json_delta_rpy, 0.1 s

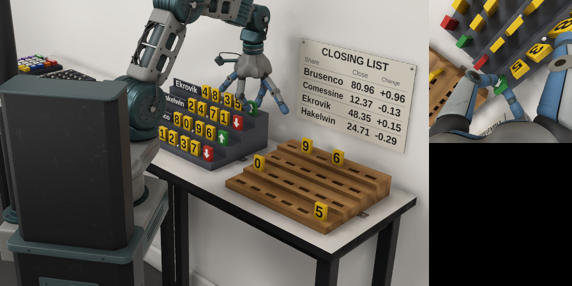R 581 -252 102, 3 -1 -100, 82 -58 3, 21, tips 0 -20 158, 124 0 138, 0 20 158, -124 0 138. Base. Camera -1149 -449 764, 90 16 -41, 18 -98 1

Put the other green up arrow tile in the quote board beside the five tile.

{"arm": {"position": {"x": 0.1, "y": 0.0, "z": 0.9}, "grip": 0.17, "thumb": {"thumb_x": 0.0, "thumb_y": -4.4, "thumb_z": 0.0}, "middle": {"middle_x": 0.0, "middle_y": 3.0, "middle_z": 0.3}}}
